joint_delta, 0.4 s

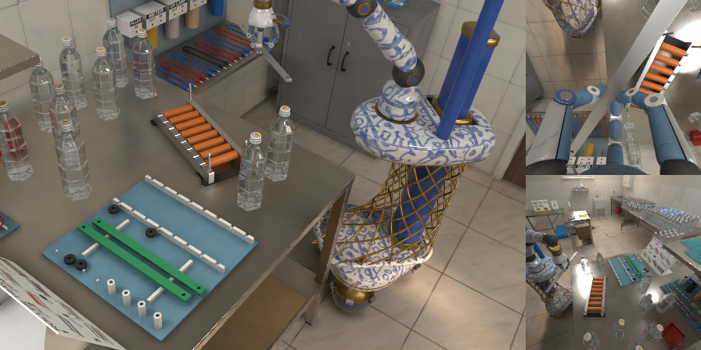R joints 0 36 -4 46 4 102 -15, 588 -9 338, -6 3 -100, 97 22 -5, 12, tips 0 -21 146, 6 9 141, -6 9 141. Torso joints 577. Base. Camera 923 1555 1200, -18 -73 -66, -98 16 9

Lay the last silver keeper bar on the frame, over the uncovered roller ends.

R499500500499500501501488t500524488i487487489m513487489 B584404639
